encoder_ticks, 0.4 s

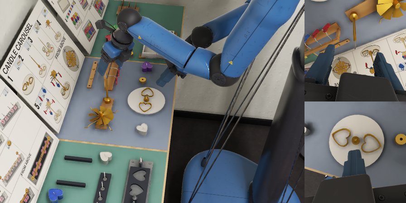R joints -39 -21 104 -13 -46 21, 371 -25 903, 57 25 -78, 41 -91 0, 0. L joints -21 11 96 0 -87 163, 541 35 1006, 31 -12 -94, 61 79 10, 70. Torso joints 845. Base. Camera 296 1131 1954, 6 -71 -70, -99 -12 3
1599,1805,3227,1896,1528,2291,0,1804,2173,3138,2047,1056,3902,70,845,0,0,2048

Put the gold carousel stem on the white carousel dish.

1601,1806,3226,1898,1528,2287,0,1803,2295,2909,2047,1003,3898,30,845,0,0,2048
